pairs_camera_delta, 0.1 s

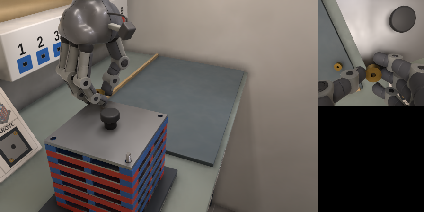R -122 -34 558, -3 86 51, -71 34 -62, 23, tips 0 -20 175, 30 12 176, 0 26 178, -30 14 176. Base. Camera 462, 4 -86 -51

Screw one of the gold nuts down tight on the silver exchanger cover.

position x=+0 y=+1 z=-2 rotation rx=-0.7 ry=+21.1 rz=+12.6 grip=-15 thumb thumb_x=+0 thumb_y=+12 thumb_z=-4 index index_x=+0 index_y=-1 index_z=+0 middle middle_x=+0 middle_y=-12 middle_z=-3 ring ring_x=+0 ring_y=+0 ring_z=+0
